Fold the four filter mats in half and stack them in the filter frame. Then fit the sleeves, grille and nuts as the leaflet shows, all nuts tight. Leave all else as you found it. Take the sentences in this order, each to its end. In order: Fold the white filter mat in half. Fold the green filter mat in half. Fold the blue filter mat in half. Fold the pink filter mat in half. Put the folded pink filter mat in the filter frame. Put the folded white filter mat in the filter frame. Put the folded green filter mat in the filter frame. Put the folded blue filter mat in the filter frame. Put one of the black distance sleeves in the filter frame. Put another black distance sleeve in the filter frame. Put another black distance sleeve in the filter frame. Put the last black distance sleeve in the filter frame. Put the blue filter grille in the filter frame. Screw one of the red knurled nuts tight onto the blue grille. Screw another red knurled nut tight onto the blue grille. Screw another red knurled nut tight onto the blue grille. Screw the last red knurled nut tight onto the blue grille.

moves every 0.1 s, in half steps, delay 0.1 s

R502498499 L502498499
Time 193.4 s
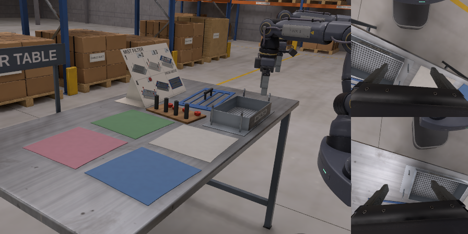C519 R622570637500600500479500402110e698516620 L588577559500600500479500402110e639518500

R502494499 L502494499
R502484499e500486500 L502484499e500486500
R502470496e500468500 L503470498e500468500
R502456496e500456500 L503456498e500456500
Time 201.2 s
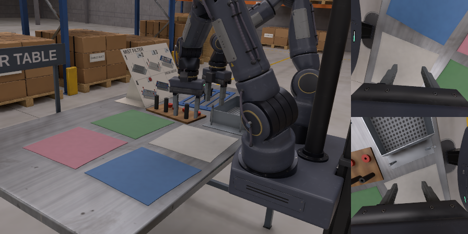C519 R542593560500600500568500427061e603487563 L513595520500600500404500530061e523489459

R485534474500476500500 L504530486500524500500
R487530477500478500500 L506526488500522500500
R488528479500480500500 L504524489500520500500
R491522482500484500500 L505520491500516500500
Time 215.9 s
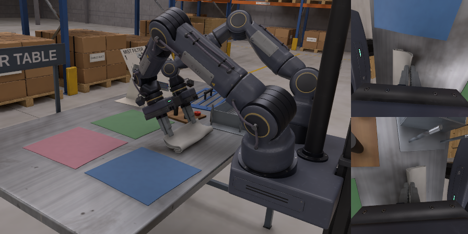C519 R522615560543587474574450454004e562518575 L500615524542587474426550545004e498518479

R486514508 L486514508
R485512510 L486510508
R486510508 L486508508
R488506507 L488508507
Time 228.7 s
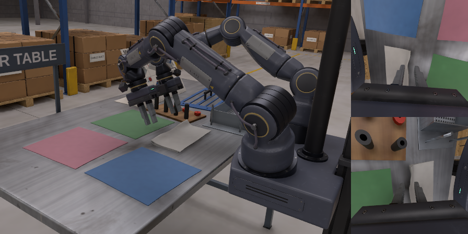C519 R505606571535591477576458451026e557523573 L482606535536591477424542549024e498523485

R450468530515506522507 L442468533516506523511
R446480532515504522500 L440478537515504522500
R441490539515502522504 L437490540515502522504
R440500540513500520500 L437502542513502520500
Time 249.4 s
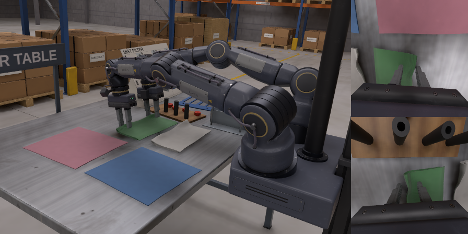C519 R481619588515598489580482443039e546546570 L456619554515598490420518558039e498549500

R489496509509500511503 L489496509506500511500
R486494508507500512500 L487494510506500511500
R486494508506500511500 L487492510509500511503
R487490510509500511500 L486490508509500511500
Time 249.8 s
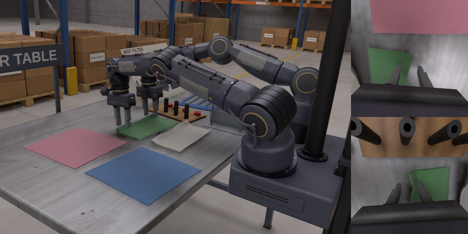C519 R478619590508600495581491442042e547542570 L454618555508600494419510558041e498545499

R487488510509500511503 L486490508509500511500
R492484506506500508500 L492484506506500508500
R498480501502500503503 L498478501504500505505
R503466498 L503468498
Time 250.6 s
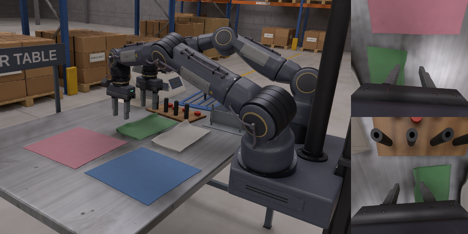C519 R476609591500600501581500442051e550532570 L452609557500600501418499558049e499534495

R534458476 L534460476
R544460468 L544460468
R551462465499500498504 L551460462500500500503
R556466461 L555464459
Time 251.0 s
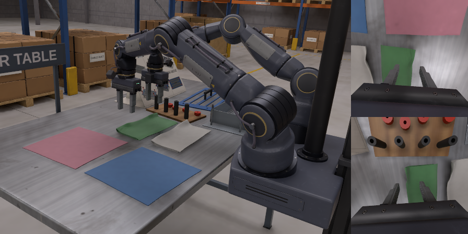C519 R483601587500600501582501442051e557520570 L458601552500600501418499558052e501522488

R559468459500500500505 L559468459
R559472459 L559474459
R557478460 L557478460
R554484462 L554484462
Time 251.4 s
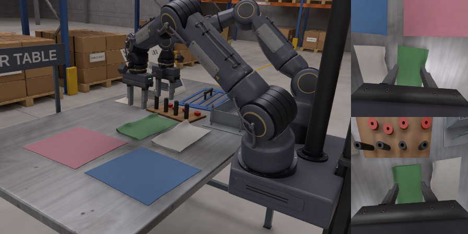C519 R495594578500600501582501442056e568507568 L470594544499600501418499558055e506508478

R551488462 L553488463
R553490461 L553490461
R554490462 L553490461
R556492461 L556492461
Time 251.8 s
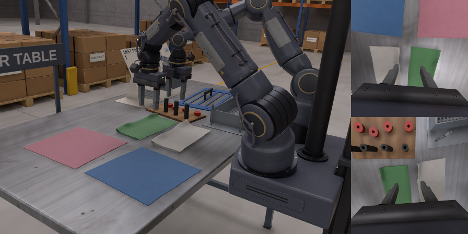C519 R505592571500600501581501442056e576499566 L481592536499600501418499558055e511500470

R556492461 L556494461
R557494460 L557496460
R554496462 L554496462
R536498474 L536496474
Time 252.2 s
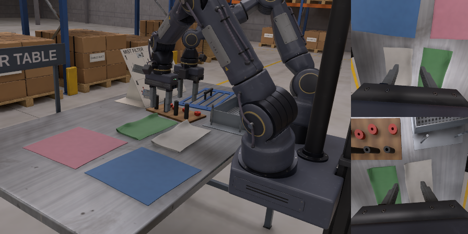C519 R517590563500600501582500442056e585493564 L492591528500600501418499558055e516494463

hold
hold
L500500500
hold
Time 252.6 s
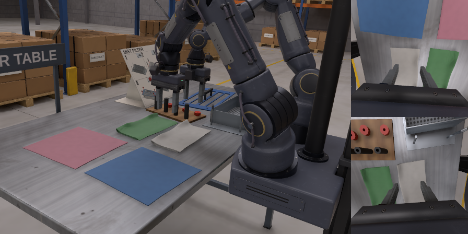C519 R521590560500600501582500442056e588491563 L496590525500600501418499558055e518492460

hold
B500503500
B500512501
B500526501
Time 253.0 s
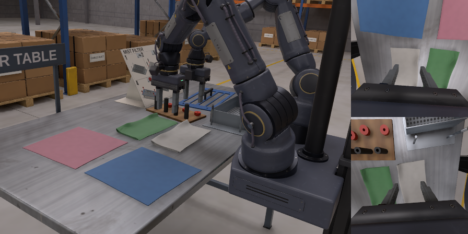C519 R521590560500600500582500442056e588491563 L496590525500600501418499558055e518492460

R498498494500500500500 B500539502
B501550502
B501559503
B501564503
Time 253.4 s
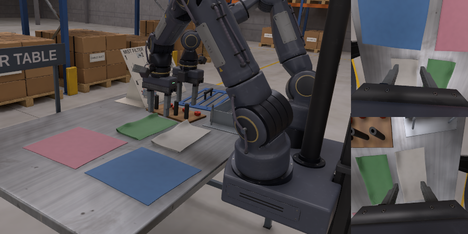C519 R512590547500600500582500443056e579491551 L488590512500600501418499557055e510492448

B500566503
R503498498 B500564503
B500561503
B501552503
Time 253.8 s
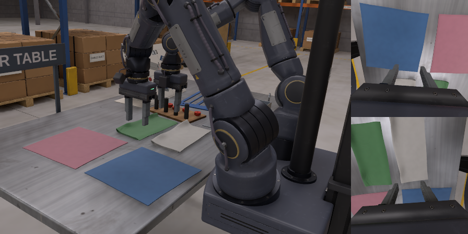C519 R497590524500600500582500443056e564491528 L473590489500600501418499557055e495492425

B501542502
B500530502
B500517501
hold
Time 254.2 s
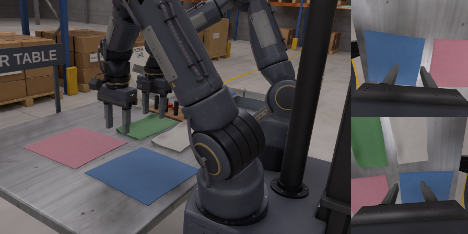C519 R485590508500600500583500444056e553491513 L462591472500600501417500556055e485492409

hold
hold
hold
hold
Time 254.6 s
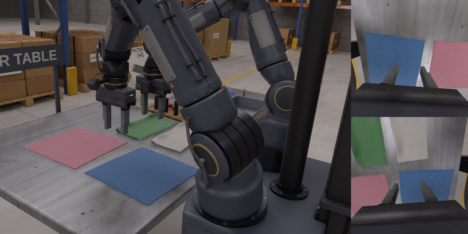C519 R485590507500600500583500444056e552491512 L461590472500600501417499556055e485492408

hold
hold
R509506488 L507506489
R514516476500502500500 L514516479500502500500
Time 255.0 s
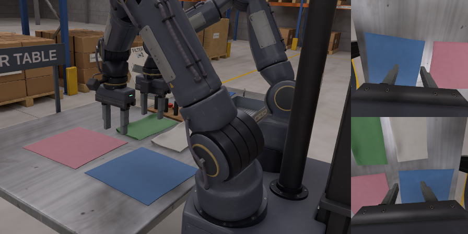C519 R485590507500600500583500444056e552491512 L461591471500600501417499556055e484492408

R521522465 L518522468
R524526463500502500500 L521526463500502500500
R527530456 L523530459500502500500
R528532455500502500500 L525532457500504500500
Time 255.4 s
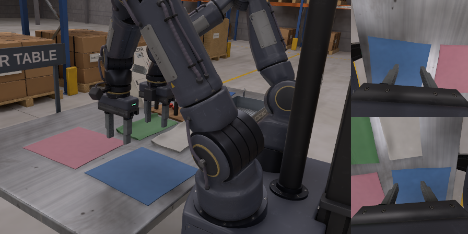C519 R489596500500600500582500443056e552490510 L465596465500600501418500557055e485491405

R527532456500504500500 L523530459
R525530460 L523528461
R523524464 L518524468498502501500
R518518471 L516520475
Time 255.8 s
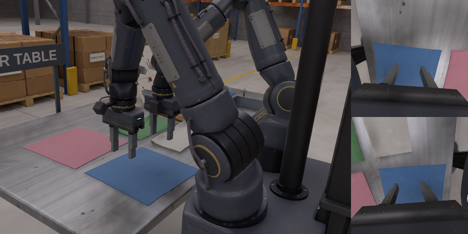C519 R494602491500600500581500441056e550490507 L469602457500600501419500559055e486490402

R510510484 L512510486
L505502493
R502500499
hold
R502500499 L502500499
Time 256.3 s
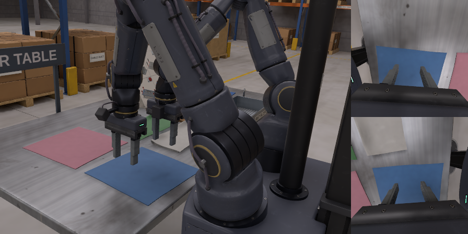C519 R496604488500600500581500441056e549490506 L471604454499600500419499559055e486490401

R503510500500502500500 L503512500
R503524500 L503524500
R502538499 L501536502500500497500
R500542500 L500542500
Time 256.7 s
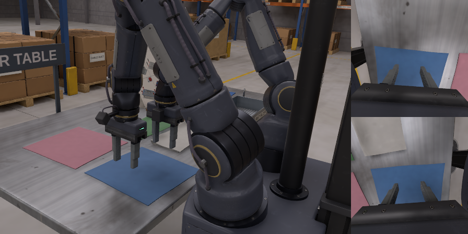C519 R496608488500600500580500440056e547491506 L471608454500600500420500559055e485490403

R500544500500500503500 L500546500500500500500
R503544500 L503544500
R503540500 L503538500
R502532499500500500500 L502530499
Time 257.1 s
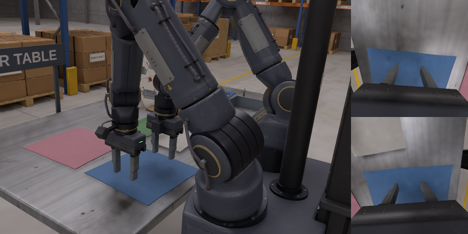C519 R496617488500600500580500440056e540495505 L471617454500600500420500559055e481494409

L502516499
R502504499 L502506499
hold
hold
hold
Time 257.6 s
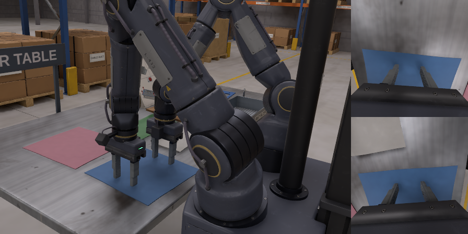C519 R496621488500600500580500440056e537497505 L471621454500600500420500559055e479496412

hold
R500500500
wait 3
R503500500
R503502500 L503502500
R503504500 L503504500
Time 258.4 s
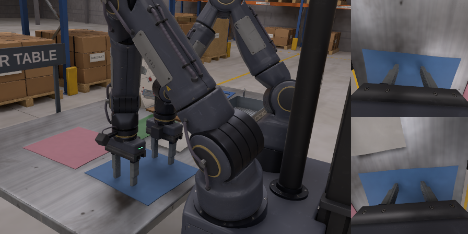C519 R496621488500600500580500440056e536497505 L471621454500600500420500559055e479496412

R502504499 L502504499
R502504499 L502504499
R502504499 L502504499
R500504500 L502504499
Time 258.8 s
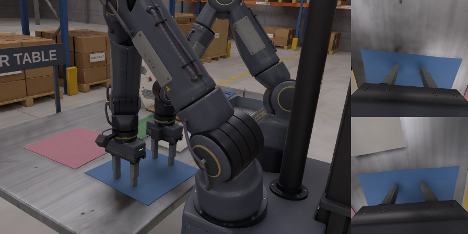C519 R496622488500600500580500440056e536497505 L471622454500600500420500559055e479497413

R500504500 L502504499
L502504499
hold
R502504499500500500492 L502504499500500500495
hold
